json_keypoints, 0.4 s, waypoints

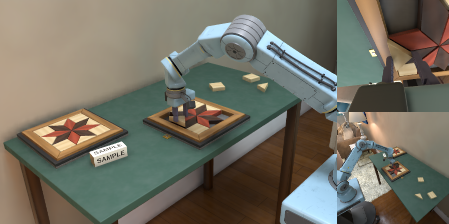R 656 119 56, 0 0 -100, -1 -100 0, 39. Base. Camera -182 957 659, 65 -62 -44, -70 -71 -4
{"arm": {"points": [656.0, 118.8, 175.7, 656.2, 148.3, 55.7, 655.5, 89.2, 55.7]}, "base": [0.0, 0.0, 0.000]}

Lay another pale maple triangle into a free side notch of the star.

{"arm": {"points": [656.8, 118.7, 166.9, 656.9, 143.4, 46.9, 656.3, 94.0, 46.9]}, "base": [-0.1, 0.0, 0.000]}
